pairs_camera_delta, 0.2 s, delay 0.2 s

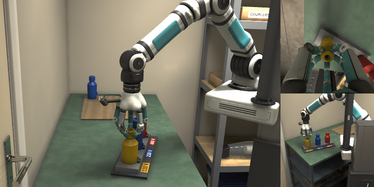R -35 135 1098, -4 96 27, 56 -21 81, 34, tips 0 -24 146, 23 -8 146, 15 20 146, -15 20 146, -23 -8 146. Base. Camera 581, 4 -96 -27

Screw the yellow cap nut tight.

position x=+0 y=-1 z=+0 rotation rx=-0.5 ry=+11.1 rz=+3.1 grip=+2 thumb thumb_x=+0 thumb_y=-1 thumb_z=+0 index index_x=+1 index_y=+0 index_z=+0 middle middle_x=+1 middle_y=+0 middle_z=+0 ring ring_x=+0 ring_y=+1 ring_z=+0 little little_x=-1 little_y=+0 little_z=+0 | base forward=+0 left=+0 turn_left=+0.0
